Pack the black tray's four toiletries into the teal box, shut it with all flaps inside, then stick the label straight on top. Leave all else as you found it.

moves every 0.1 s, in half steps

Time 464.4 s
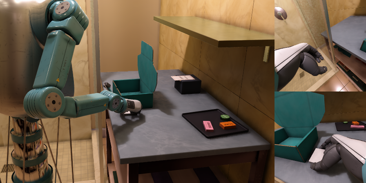C520 R495629538487567573598500517039t516509624i515582625m506544573e434581443 L412602594536593496502495400026t515474624i521433625m504433625e334597572

Ri500499500
Rt500503500i500496500
Rt500507500i501491500m500500498
Rt500511500i501488499m500500497
R500500500m500500497
R500494500t500512499i500489499m500500497
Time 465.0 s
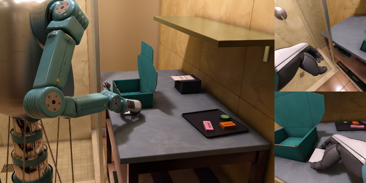C520 R495629538487567573598501517037t516510624i516580625m506544570e434581443 L412602594536593496502495400026t515474624i521433625m504433625e334597572

R500484500m500500497
R500470500m500500497
R500460500
R500466500m500500497
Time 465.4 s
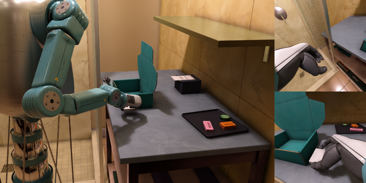C520 R495623538487567573598500517036t515511624i515580625m506544567e433580442 L412602594536593496502495400026t515474624i521433625m504433625e334597572

R500478502
R500488502m500500497
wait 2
Rm500501499
R502498500
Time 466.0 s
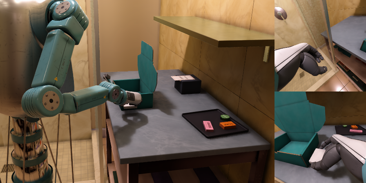C520 R495620538487567573598500517036t515511624i515580625m506544563e433579442 L412602594536593496502495400026t515474624i521433625m504433625e334597572

R504482497502496500500
R506462497502492502500
R510440501501488506500
R510426513501486506500
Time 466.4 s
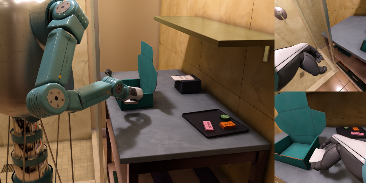C520 R496613537482566573597502522037t515511624i515580625m506545563e439577437 L412602594536593496502495400026t515474624i521433625m504433625e334597572

R502438544501488504500e564512510
R494460577500492502500
R489474598
R486482607502498500500
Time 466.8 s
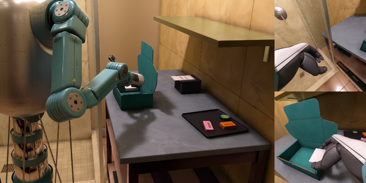C520 R495603552476566572596504529037t515511624i515580625m506545563e450585447 L412602594536593496502495400026t515474624i521433625m504433625e334597572

R488492608502500498500
R490502610
R490510608497502496500e514538607
R491520602495504495500e534522588
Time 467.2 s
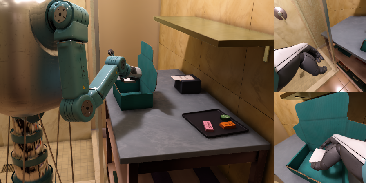C520 R493603575477566572596502528037t515511624i515580625m506545563e453597471 L412602594536593496502495400026t515474624i521433625m504433625e334597572

R495536587493504495500e535510568
R499550569491502495500e527506555
R500564548487500494500e521502540
R502574532485500494500t500508500i501491500e516502530
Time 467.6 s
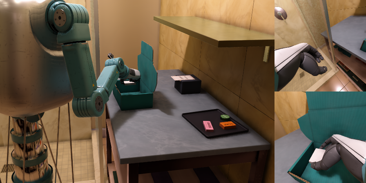C520 R493613591481572567596500526037t515511624i515580625m506545563e460598483 L412602594536593496502495400026t515474624i521433625m504433625e334597572

R505568520487500496500t500503500i500497500e505500522
R504556512490500497500t500499500i500501500e498502516
R501540506t500499500e495502509
R500526500t500498500i500502500e494502503
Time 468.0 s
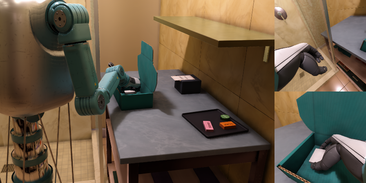C520 R494626594483577561596500527039t515509624i515582626m506545563e460599487 L412602594536593496502495400026t515474624i521433625m504433625e334597572

R500512500t500498500i500502500e498500498
Rt500495500i500506500m500500502
Ri500506500m500499506
Rt500497500m500500506
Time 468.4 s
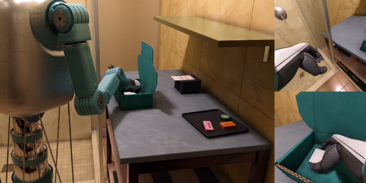C520 R494627594483577561596500527046t515505624i515588626m506544565e460599487 L412602594536593496502495400026t515474624i521433625m504433625e334597572

R500498498m500500506
R500488498m500500505
R500474498m500499504
R499448492506500503500
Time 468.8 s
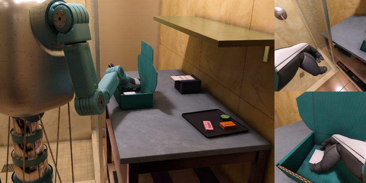C520 R494625594483577561596500527048t515504624i515589626m506544573e460599487 L412602594536593496502495400026t515474624i521433625m504433625e334597572

R497426480515502504500m500500502
R499420466519504504500m500500501
R504426451519506504500t500503500i500499500
R511450432515512504500t500505500i500496500e485490435
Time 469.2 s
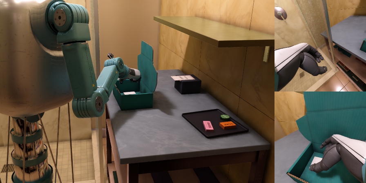C520 R494608587483569571597500524047t515504624i515589626m506543574e459598479 L412602594536593496502495400026t515474624i521433625m504433625e334597572

R519476417510520503500t500505500e468488426
R524492404508526501500t500504500i500496500e451484422
R527498398506528499500t500502500i500499500e441478423
R527500398506528499500t500506500i501494500m500500498e440470425
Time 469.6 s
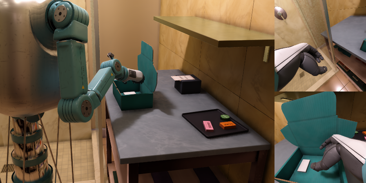C520 R499605567495564577600500507040t515509624i515585626m506543574e450594463 L412602594536593496502495400026t515474624i521433625m504433625e334597572

R529502397506528499500t500501500i500499500m499500500e456462423
R533504403504528499500t500504500i500495500m500500499e463462432
R539506410504528499500t500498500i500501500m500500501e469464448
R551510425502526500500e479476466
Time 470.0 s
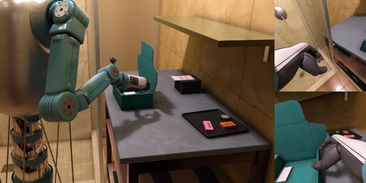C520 R506605546511561579599499486035t515513624i515581626m506543573e441586448 L412602594536593496502495400026t515474624i521433625m504433625e334597572

R562514437500524502500t500498500e494490487
R579518453498524502500e515506506
R590520466496524503500i500501500e535516520
R595522473494524503500e548520528
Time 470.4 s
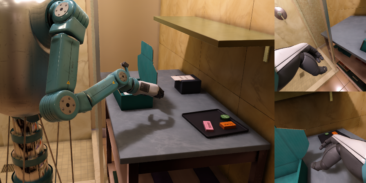C520 R523609535524562575595501469037t515511624i515583626m506543574e444586448 L412602594536593496502495400026t515474624i521433625m504433625e334597572

R598522477494524503500e553520533
R600522479494522503500
R600520479494522503500
R600518481496524501500
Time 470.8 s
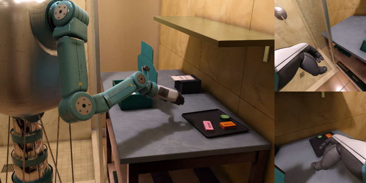C520 R545614529534565568589502454038t515511624i515583626m506543574e456590455 L412602594536593496502495400026t515474624i521433625m504433625e334597572

R601514485496526501500e557514551
R603510486496526501500e564508554
R604508490498526500500e563506562
R604506490498528500500e562502568
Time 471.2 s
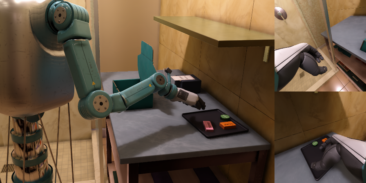C520 R567616526546566559578501438038t515511624i515583626m506543574e469592467 L412602594536593496502495400026t515474624i521433625m504433625e334597572

R602504493498528500500e564496572
R600504493498526498500e564488572
R592504494498524498500e560482569
R568504497498518500500
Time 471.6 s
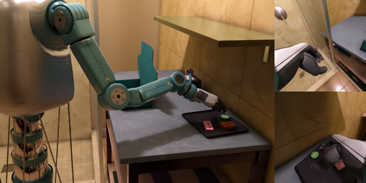C520 R589617523556567549565500424038t515511624i515583626m506543574e483590482 L412602594536593496502495400026t515474624i521433625m504433625e334597572

R542502498500512500500
R520500499
hold
hold
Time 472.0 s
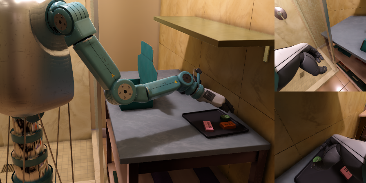C520 R595618523559567546561501421038t515511624i515583626m506543574e487588486 L412602594536593496502495400026t515474624i521433625m504433625e334597572

hold
R500506502500504500500
R503514504500510500500
R507524507500518500500
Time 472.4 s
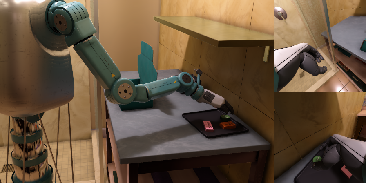C520 R596620523561567543557501418038t515511624i515583626m506543574e487588489 L412602594536593496502495400026t515474624i521433625m504433625e334597572

R508532511500522500500t500503500i500498500
R506532511498518500500t500505500i500492500
R503530508498514500500i500490500
R503526504t500504500i500495500
